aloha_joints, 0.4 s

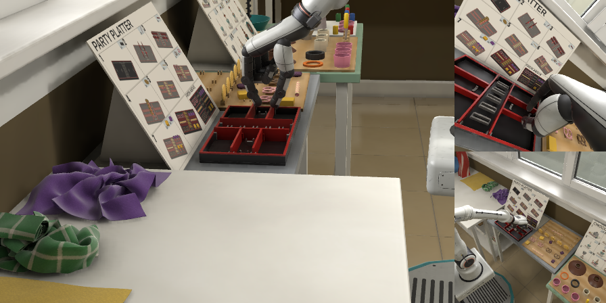R joints -4 -8 135 -20 16 15, 544 38 789, 4 -1 -100, 100 -2 4, 5, tips 22 47 177, 22 86 178, 9 60 102, -14 58 92, -31 56 82. Torso joints 316. Base. Camera 168 1582 1266, 27 -89 -35, -96 -28 -4
[-0.068, -0.134, 2.358, -0.353, 0.283, 0.264, 0.04, 0.022, 0.047, 0.177, 0.022, 0.086, 0.178, 0.009, 0.060, 0.102, -0.014, 0.058, 0.092, -0.031, 0.056, 0.082, 0.316, 0.000, 0.000, 0.000]

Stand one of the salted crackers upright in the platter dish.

[0.106, -0.013, 2.177, 0.177, 0.376, -0.482, 0.03, 0.022, 0.047, 0.177, 0.022, 0.086, 0.178, 0.009, 0.061, 0.105, -0.014, 0.057, 0.093, -0.030, 0.056, 0.084, 0.316, 0.000, 0.000, 0.000]
